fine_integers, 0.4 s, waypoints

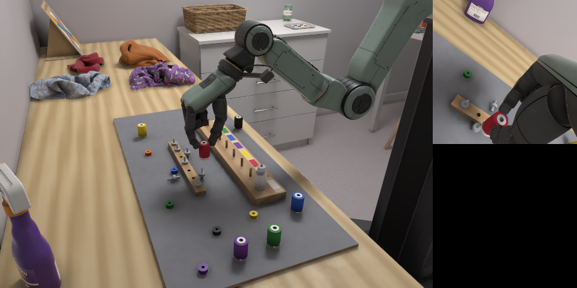R 670 29 111, 2 0 -100, 100 6 2, 9, tips 20 37 149, 21 76 150, 8 54 76, -14 52 67. Camera 867 746 512, -26 -83 -48, -95 30 0
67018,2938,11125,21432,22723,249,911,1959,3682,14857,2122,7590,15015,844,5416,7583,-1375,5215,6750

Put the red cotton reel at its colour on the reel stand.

58567,3995,10749,21476,22788,165,0,2029,4560,14601,2273,6598,14701,843,5338,7647,-1374,5223,6751
